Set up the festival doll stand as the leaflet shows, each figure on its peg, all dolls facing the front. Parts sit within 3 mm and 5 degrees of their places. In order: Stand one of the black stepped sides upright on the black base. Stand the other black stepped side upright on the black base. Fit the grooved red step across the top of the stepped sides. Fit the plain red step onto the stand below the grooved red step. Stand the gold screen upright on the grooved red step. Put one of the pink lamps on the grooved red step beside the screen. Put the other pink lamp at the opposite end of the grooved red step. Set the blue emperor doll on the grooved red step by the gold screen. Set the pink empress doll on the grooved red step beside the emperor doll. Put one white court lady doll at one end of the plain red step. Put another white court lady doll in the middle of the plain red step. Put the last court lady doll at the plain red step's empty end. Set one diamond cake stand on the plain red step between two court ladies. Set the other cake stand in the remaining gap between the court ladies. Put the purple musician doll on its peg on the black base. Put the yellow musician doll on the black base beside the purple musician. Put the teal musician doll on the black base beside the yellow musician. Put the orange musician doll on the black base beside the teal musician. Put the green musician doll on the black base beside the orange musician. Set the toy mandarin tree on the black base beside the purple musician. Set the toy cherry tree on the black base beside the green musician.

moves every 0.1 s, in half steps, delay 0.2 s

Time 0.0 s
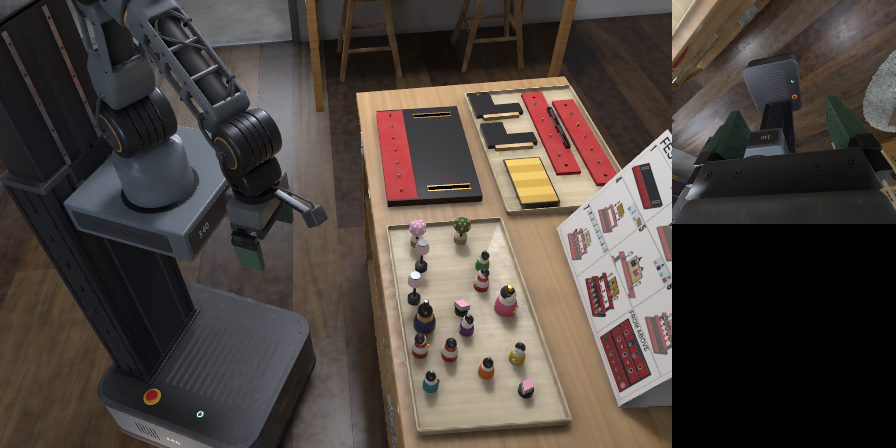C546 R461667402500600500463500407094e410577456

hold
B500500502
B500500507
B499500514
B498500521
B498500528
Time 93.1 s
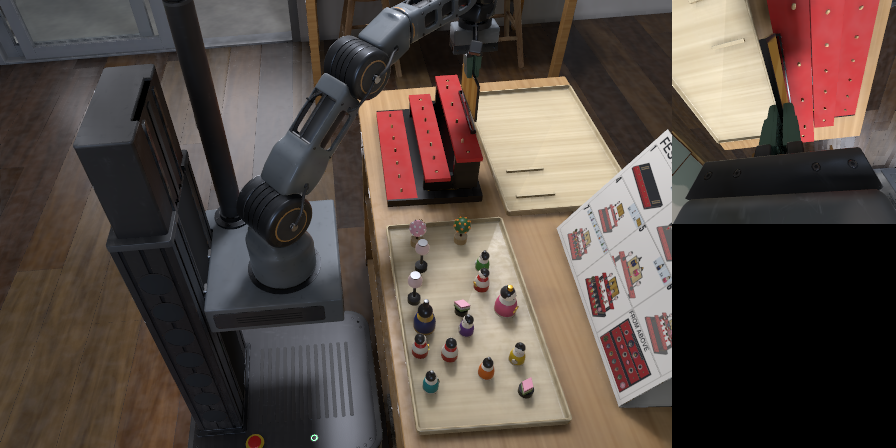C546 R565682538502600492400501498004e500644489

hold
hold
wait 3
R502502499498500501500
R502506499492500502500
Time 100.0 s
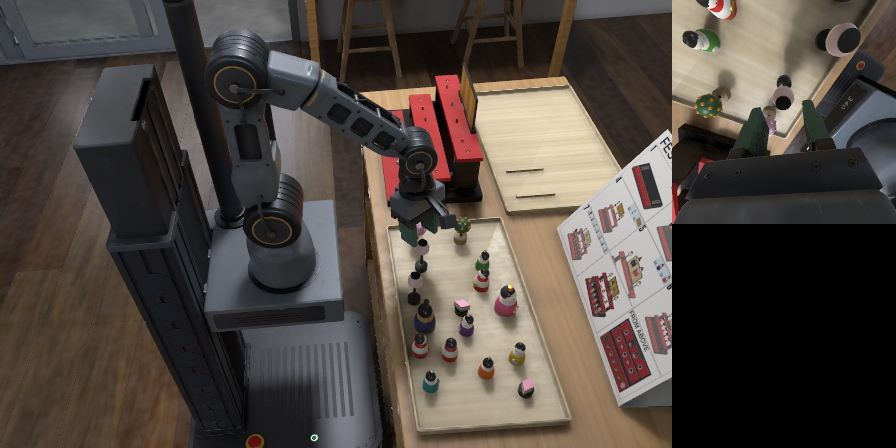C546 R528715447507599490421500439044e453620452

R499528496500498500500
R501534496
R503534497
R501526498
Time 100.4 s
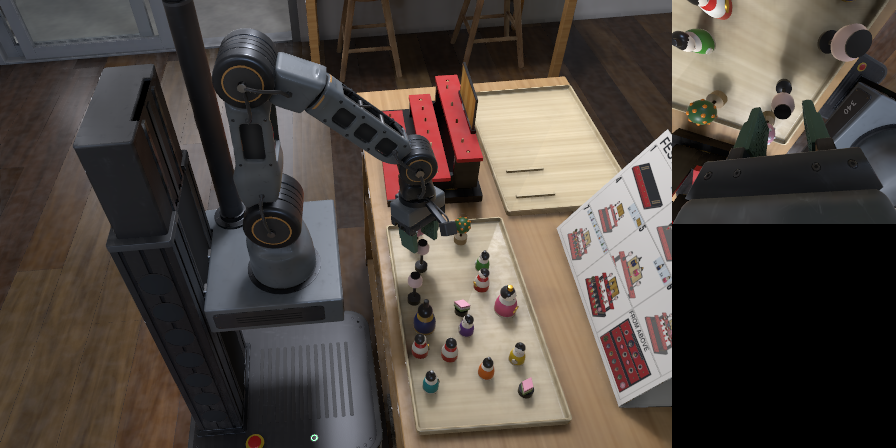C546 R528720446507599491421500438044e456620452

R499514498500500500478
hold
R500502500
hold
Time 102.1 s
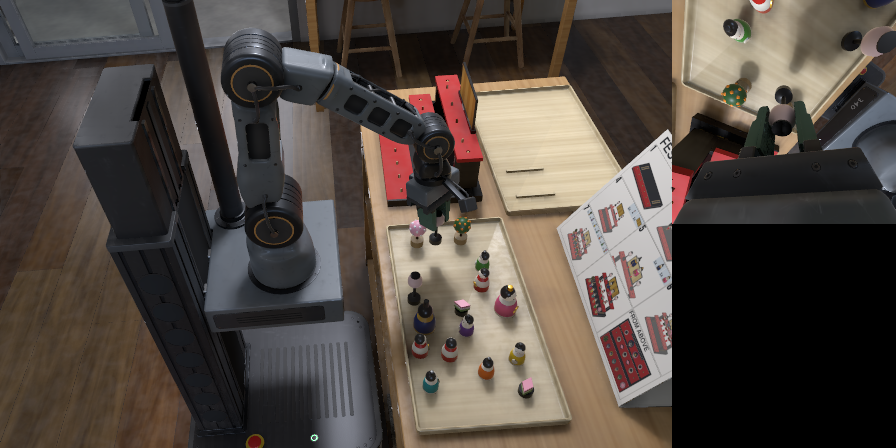C546 R539708457508599491429500430027e460620453

R542442609502476501500
R529446614502476499500
R515454618500476500500
R505466619500474500500
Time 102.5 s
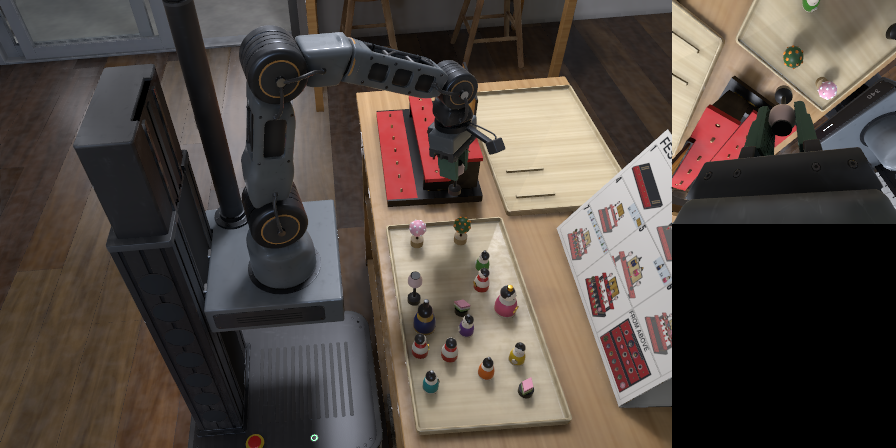C546 R548697477509599493441500419027e466621455

R497480619502474499500
R493490620502476499500
R491498619502476499500
R491502619502476499500
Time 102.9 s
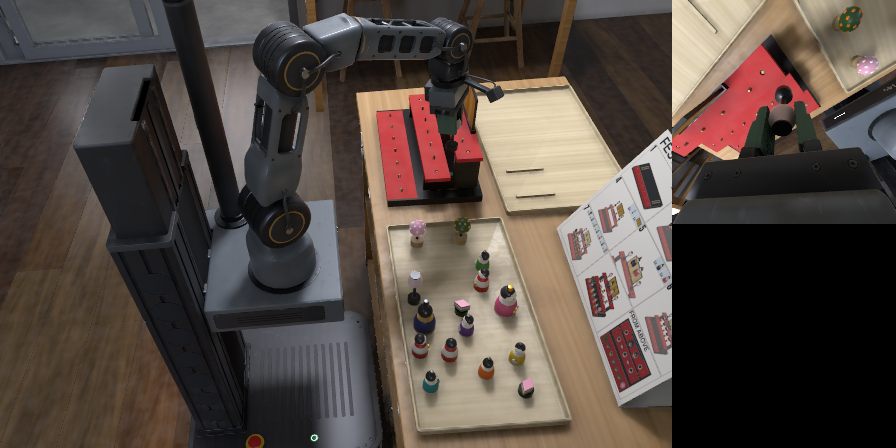C546 R548690504510599495457500410027e472622462

R492502618500476500500
R497504619500474500500
R505506619502474499500
R515506616502476499500
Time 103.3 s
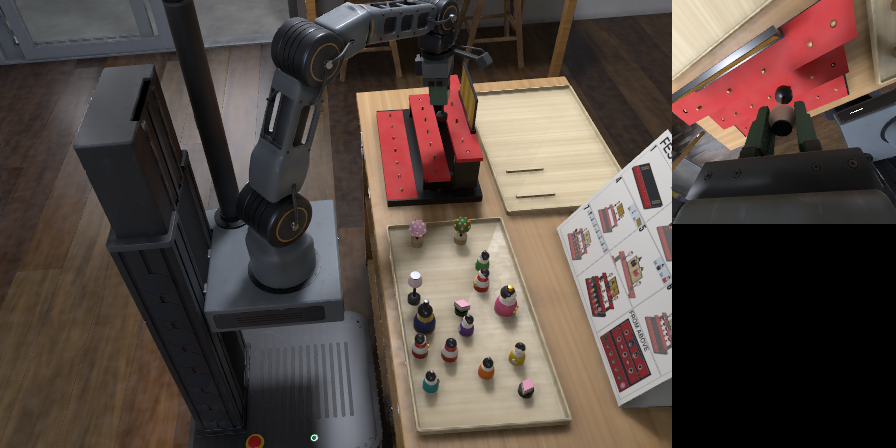C546 R546690533511599497477499403027e481628477

R526506611502476499500
R533504601502478499500
R534504580499482498500
R530506556499486498500
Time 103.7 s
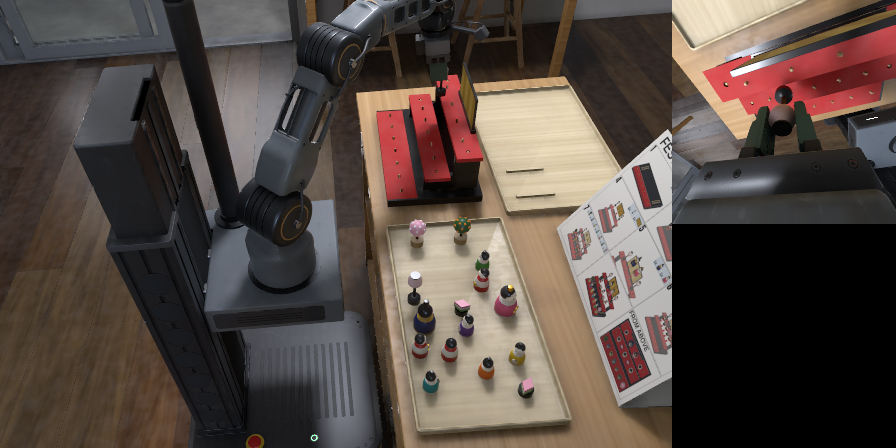C546 R550690555511599499493500400027e488637489

R521506532
R512504513502496499500
hold
R502500499
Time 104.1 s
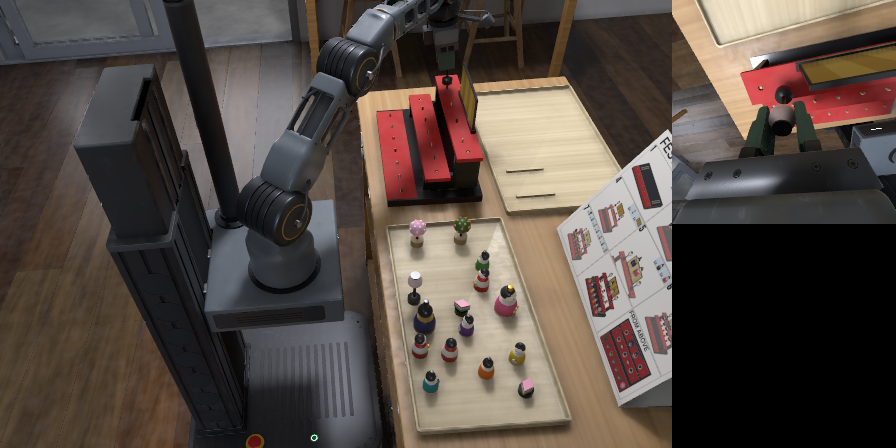C546 R555691566512599500502500400027e496652501

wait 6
R500502500
R500504500501500502500
R498504501
R499506498
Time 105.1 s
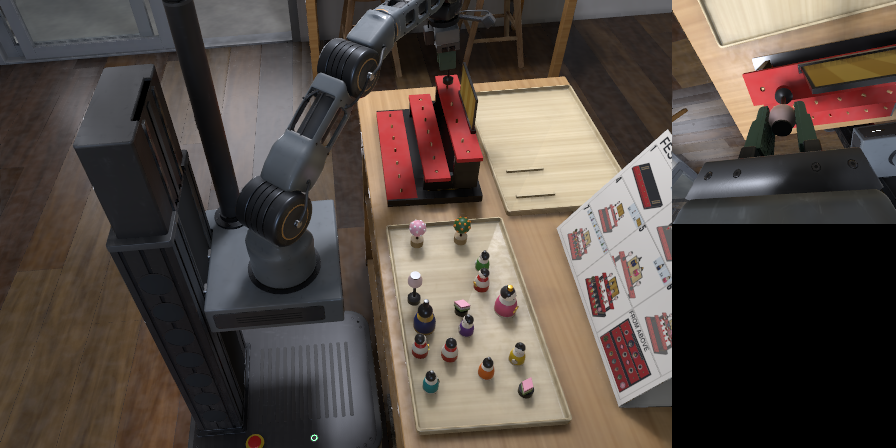C546 R555691566512599500503500400027e496652501

R499506498
R500506500
R500508500
R500508500
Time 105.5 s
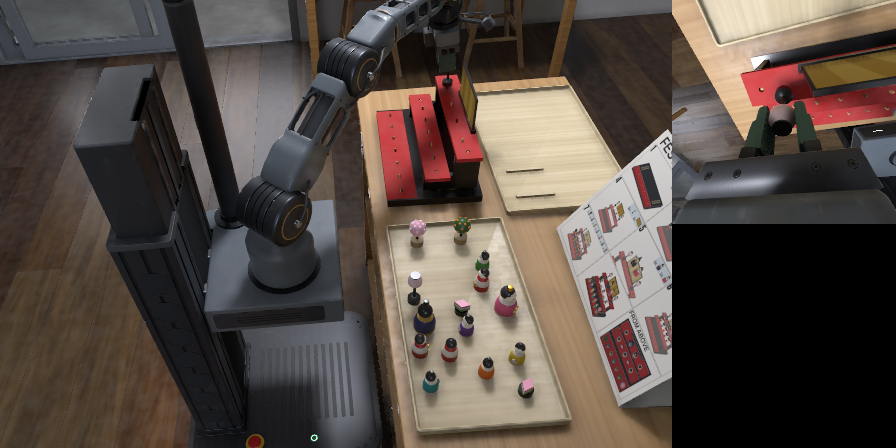C546 R555693566511599501503500400027e496651501

R500508500
R500508500
R500508500
hold
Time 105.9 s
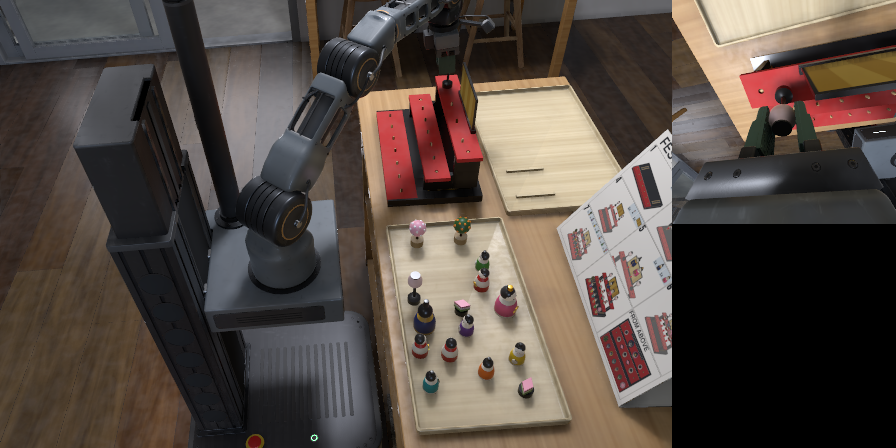C546 R555695566511599501503500400027e496651501

R500502500
hold
hold
R500500500499500502510
R500500500501500502508
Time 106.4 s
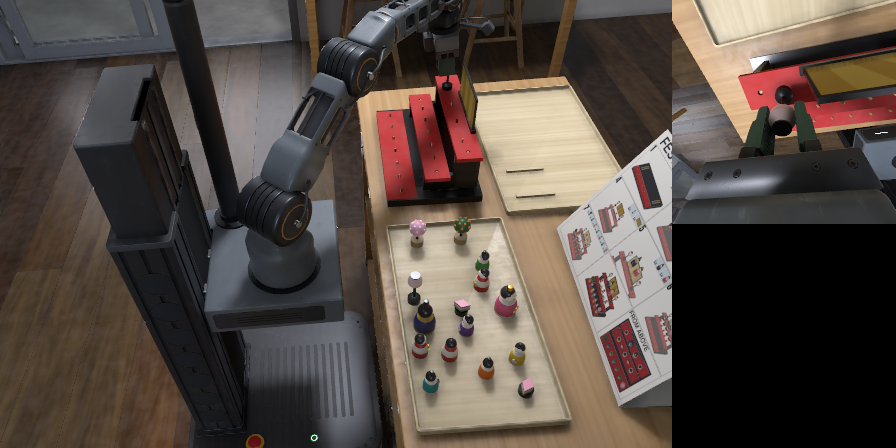C546 R555695566512599501503500400027e496651501

R500500500500500500500
hold
hold
hold
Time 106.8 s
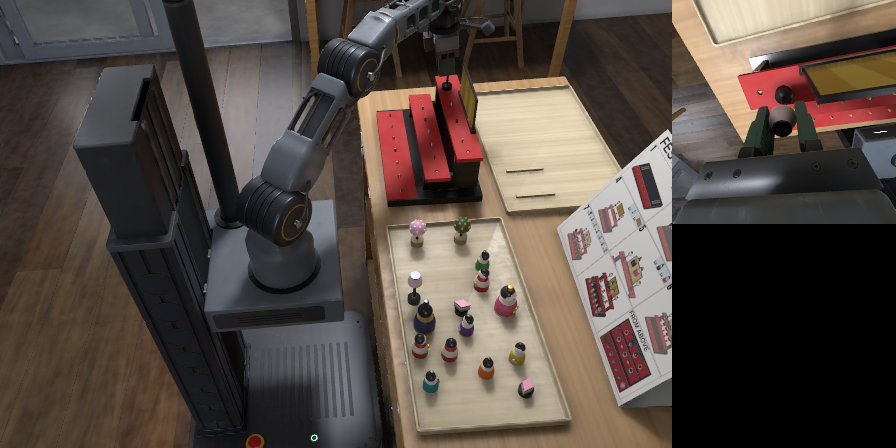C546 R555695566511599500503500400033e496652501

R499498498
R500486500
R499472498
R498464494
R498460484500504500500
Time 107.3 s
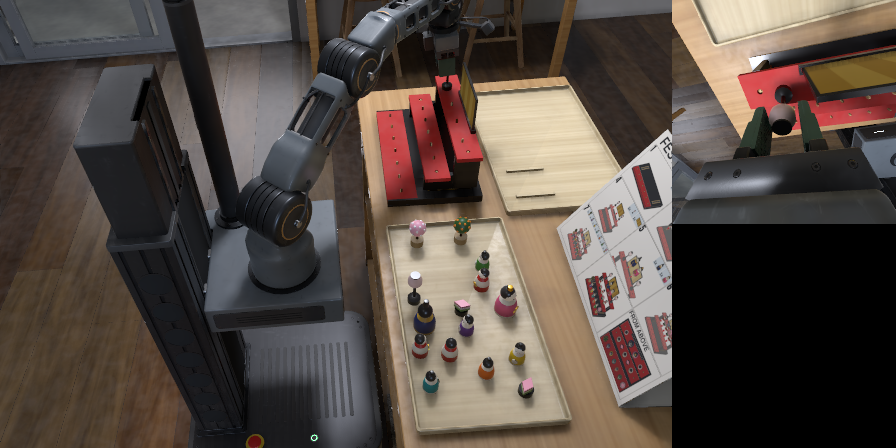C546 R555694566511599500503500400035e496652501

R492468461501508502500
R484482434502512501500
R479496406502518501500
R474508387501520504509
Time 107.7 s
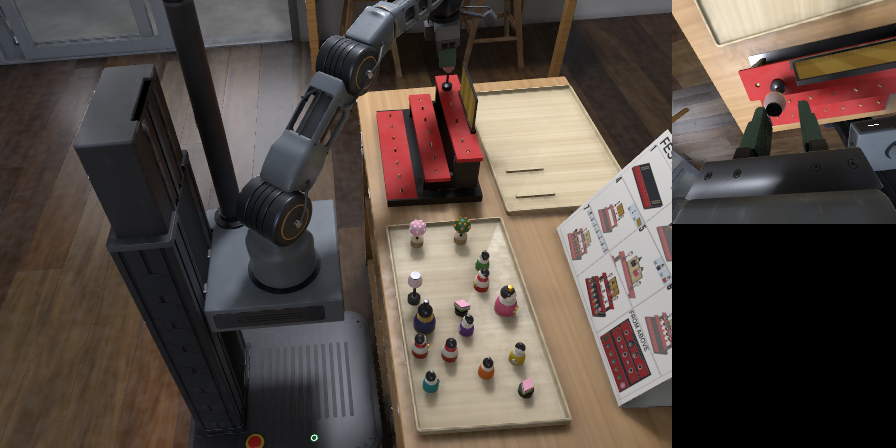C546 R554687562510599500500500400035e495647498

R472516379501522504500
R471520375501524504500
R470524373501524504500
R471526375501524504500
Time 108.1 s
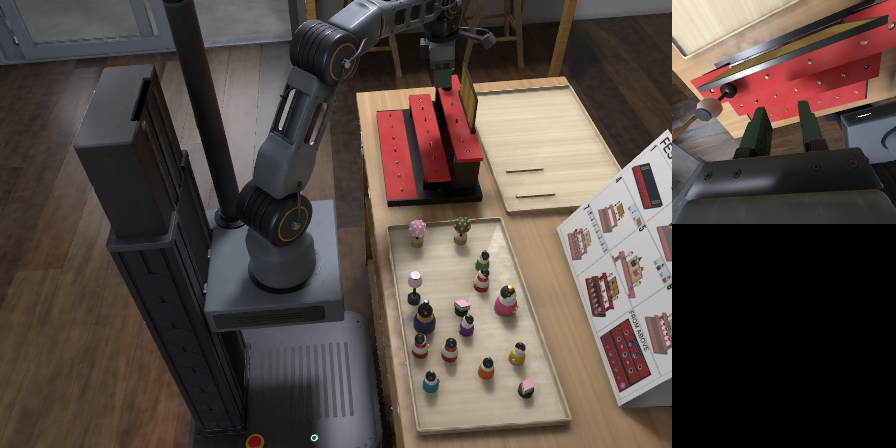C546 R548688535509600501482502402037e481628475

R469526376501524504500
R470528373499524504500
R470528373499524502500
R471528375499524502500
